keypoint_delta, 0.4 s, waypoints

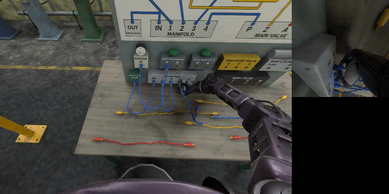R 187 577 479, -80 5 60, -4 99 -14, 3, tips 11 27 91, 16 49 93, 5 37 53, -8 36 47, -18 35 43. Base. Head 2 56. Camera 1445, 0 83 56, 100 0 0

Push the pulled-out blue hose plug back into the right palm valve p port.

R499501498501484502499515497t503489500i499514498m500499508r500498508l501498506 B500500500
